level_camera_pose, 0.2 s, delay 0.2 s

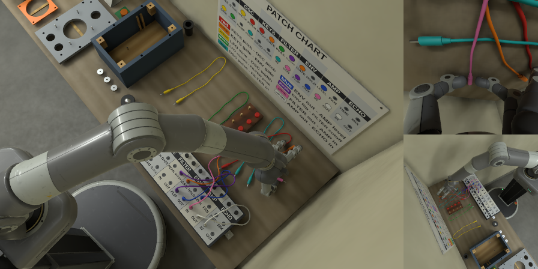R 245 1176 233, 39 92 -11, 45 -8 89, 16, tips 0 -21 158, 30 125 157, 0 19 160, -30 125 157. Base. Camera 1184, -2 95 32, 100 2 0
R561794308539592489545492589016t500500500i500500500m500500500r500500500 B500500500

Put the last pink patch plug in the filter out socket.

R561795308539592489545491589009t500505500m500495500
